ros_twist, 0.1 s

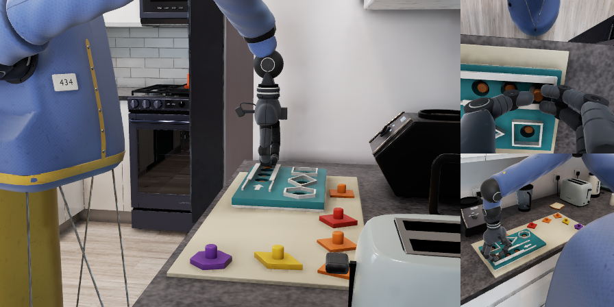R 561 256 45, 0 1 -100, -31 95 0, 10, tips 0 -17 159, 15 15 160, -15 15 160. Camera 1178 -1111 370, -46 87 -19, 88 47 0

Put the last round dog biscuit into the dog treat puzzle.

twist: {linear: {x: 0.000, y: 0.000, z: 0.000}, angular: {x: 0.00, y: 0.00, z: 0.00}}
gripper: {position: 0.007}
thumb: {thumb_x: 0.000, thumb_y: -0.040, thumb_z: 0.020}
index: {index_x: 0.000, index_y: 0.010, index_z: 0.010}
middle: {middle_x: 0.000, middle_y: 0.010, middle_z: 0.010}
